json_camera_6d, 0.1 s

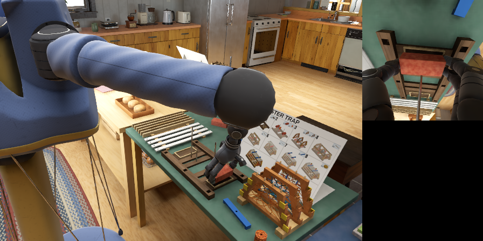R 173 225 1194, -14 74 66, -82 29 -49, 94, tips 0 -59 176, 15 57 178, -15 56 178. Camera 1575, 1 -89 -45
{"arm": {"position": [0.173, 0.225, 1.194], "rotation": [0.549, 0.612, -0.570, -0.825, 0.285, -0.488], "gripper": 0.094, "thumb": [0.000, -0.059, 0.176], "index": [0.015, 0.057, 0.178], "middle": [-0.015, 0.056, 0.178]}}

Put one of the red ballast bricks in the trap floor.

{"arm": {"position": [0.172, 0.231, 1.194], "rotation": [0.542, 0.619, -0.568, -0.830, 0.287, -0.479], "gripper": 0.079, "thumb": [0.000, -0.031, 0.173], "index": [0.015, 0.034, 0.176], "middle": [-0.015, 0.034, 0.176]}}
